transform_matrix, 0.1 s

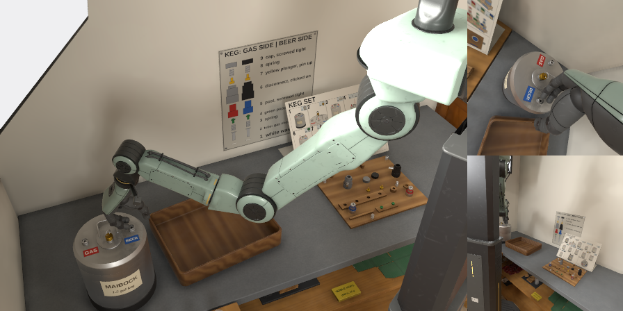R 657 252 1047, -13 -40 -91, 69 62 -37, 48, tips 19 23 148, 30 90 150, 8 90 150, -13 48 80. Base. Camera -234 819 2115, 51 -58 -64, -76 -64 -3
matrix: -0.709 0.694 -0.127 0.657 0.677 0.617 -0.401 0.252 -0.200 -0.370 -0.907 1.047; gripper: 0.048; thumb: 0.019 0.023 0.148; index: 0.030 0.090 0.150; middle: 0.008 0.090 0.150; ring: -0.013 0.048 0.080
base: 0.000 0.000 0.000

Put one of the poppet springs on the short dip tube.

matrix: -0.709 0.694 -0.127 0.657 0.677 0.617 -0.401 0.251 -0.200 -0.370 -0.907 1.054; index: 0.030 0.091 0.150
